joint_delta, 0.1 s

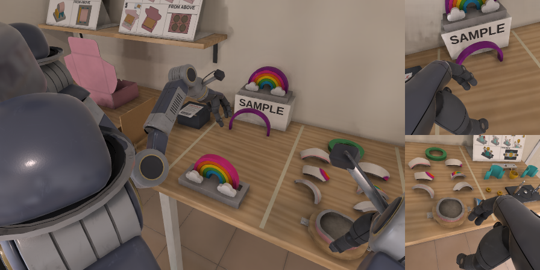R joints 83 53 -55 111 67 -89 24, 443 -341 211, 6 37 -93, 99 -17 0, 58, tips 15 10 124, 23 83 125, 6 83 125, -10 40 66, -22 39 59. L joints -41 48 60 98 -25 -79 12, 591 189 149, 23 -37 -90, -83 -55 1, 59, tips 15 -10 124, 24 -83 126, 7 -84 126, -10 -40 66, -21 -39 60. Torso joints 567. Base. Camera 101 -403 576, 46 70 -55, 83 -56 -1

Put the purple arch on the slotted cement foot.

R500500500500501500500499t500500500i500500500r500501499l500500500 L596561464372477534486501t500500500i500500500m500500500r500500500l500500500 B500500500
